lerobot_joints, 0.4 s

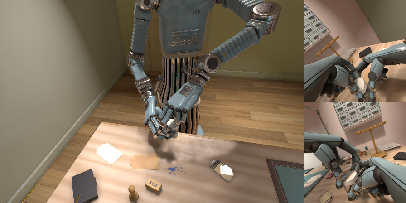R joints -3 16 -4 101 -151 23 -128, 540 -177 100, 39 77 -50, 90 -44 1, 38, tips 16 65 127, 26 119 128, 6 119 128, -10 64 58, -22 62 51. L joints 78 24 -90 79 51 -26 40, 547 -172 139, -2 0 -100, -58 81 1, 41, tips 16 -59 127, 26 -117 127, 7 -117 128, -10 -64 58, -22 -62 51. Torso joints 431. Camera 1007 -287 591, -80 8 -60, 13 99 -5
{"right_j1.pos": -2.8, "right_j2.pos": 15.9, "right_j3.pos": -4.0, "right_j4.pos": 100.8, "right_j5.pos": -151.2, "right_j6.pos": 22.9, "right_j7.pos": -128.0, "right_grip.pos": 35, "right_thumb_x.pos": 16.2, "right_thumb_y.pos": 64.9, "right_thumb_z.pos": 127.0, "right_index_x.pos": 26.4, "right_index_y.pos": 119.2, "right_index_z.pos": 128.2, "right_middle_x.pos": 6.3, "right_middle_y.pos": 119.4, "right_middle_z.pos": 128.0, "right_ring_x.pos": -9.5, "right_ring_y.pos": 64.3, "right_ring_z.pos": 57.6, "right_little_x.pos": -21.6, "right_little_y.pos": 62.3, "right_little_z.pos": 51.0, "left_j1.pos": 78.5, "left_j2.pos": 24.2, "left_j3.pos": -89.6, "left_j4.pos": 79.1, "left_j5.pos": 51.3, "left_j6.pos": -26.2, "left_j7.pos": 39.9, "left_grip.pos": 38, "left_thumb_x.pos": 15.9, "left_thumb_y.pos": -59.1, "left_thumb_z.pos": 127.3, "left_index_x.pos": 25.5, "left_index_y.pos": -116.9, "left_index_z.pos": 127.1, "left_middle_x.pos": 6.7, "left_middle_y.pos": -117.2, "left_middle_z.pos": 127.6, "left_ring_x.pos": -9.9, "left_ring_y.pos": -63.5, "left_ring_z.pos": 58.2, "left_little_x.pos": -22.0, "left_little_y.pos": -62.2, "left_little_z.pos": 51.2, "t1.pos": 430.7}

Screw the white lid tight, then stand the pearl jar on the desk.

{"right_j1.pos": -2.8, "right_j2.pos": 16.1, "right_j3.pos": -4.1, "right_j4.pos": 101.0, "right_j5.pos": -151.1, "right_j6.pos": 23.0, "right_j7.pos": -128.1, "right_grip.pos": 21, "right_thumb_x.pos": 18.7, "right_thumb_y.pos": 89.1, "right_thumb_z.pos": 121.8, "right_index_x.pos": 24.1, "right_index_y.pos": 99.1, "right_index_z.pos": 124.6, "right_middle_x.pos": 5.9, "right_middle_y.pos": 99.6, "right_middle_z.pos": 123.3, "right_ring_x.pos": -10.0, "right_ring_y.pos": 64.5, "right_ring_z.pos": 57.9, "right_little_x.pos": -21.4, "right_little_y.pos": 62.4, "right_little_z.pos": 51.2, "left_j1.pos": 78.5, "left_j2.pos": 24.1, "left_j3.pos": -89.8, "left_j4.pos": 78.8, "left_j5.pos": 51.5, "left_j6.pos": -25.9, "left_j7.pos": 39.5, "left_grip.pos": 45, "left_thumb_x.pos": 15.9, "left_thumb_y.pos": -55.4, "left_thumb_z.pos": 127.4, "left_index_x.pos": 25.6, "left_index_y.pos": -119.9, "left_index_z.pos": 127.1, "left_middle_x.pos": 6.8, "left_middle_y.pos": -120.1, "left_middle_z.pos": 127.7, "left_ring_x.pos": -10.0, "left_ring_y.pos": -63.3, "left_ring_z.pos": 57.8, "left_little_x.pos": -21.1, "left_little_y.pos": -61.5, "left_little_z.pos": 51.3, "t1.pos": 430.7}
